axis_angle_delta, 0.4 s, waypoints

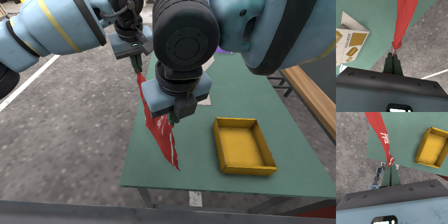R 365 1 1125, 17 3 -98, 45 -89 6, 2. L 577 125 1119, 22 3 -97, -44 89 -7, 2. Base. Camera 143 3 1396, 66 3 -75, 5 -100 0

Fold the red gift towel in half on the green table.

right position: -1.8 4.7 -0.9; rotation: -0.03 0.28 -0.96 12.2; gripper: 0.0
left position: 0.3 -0.4 -0.4; rotation: 0.18 -0.17 -0.97 11.6; gripper: 0.0
base: 0.0 0.0 0.0
